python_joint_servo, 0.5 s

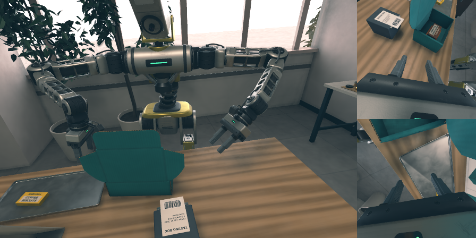R joints 91 63 -106 116 -100 82 -35, 385 -293 144, 0 -13 -99, 100 -1 0, 72. L joints 83 83 -109 117 -53 33 -68, 384 224 159, 27 -72 -64, -94 -35 0, 50. Torso joints 468. Base. Camera 943 115 584, -88 -5 -48, -2 100 -6
right.servo_j([1.597, 1.098, -1.852, 2.020, -1.753, 1.437, -0.616])
right.gripper.move(0.072)
left.servo_j([1.451, 1.442, -1.906, 2.034, -0.926, 0.573, -1.183])
left.gripper.move(0.050)
torso.move(0.468)
base.move(0.000, 0.000, 0.000)

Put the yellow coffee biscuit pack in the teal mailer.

right.servo_j([1.596, 1.148, -1.902, 1.621, -1.772, 1.366, -1.037])
left.servo_j([1.452, 1.443, -1.906, 2.035, -0.928, 0.574, -1.180])
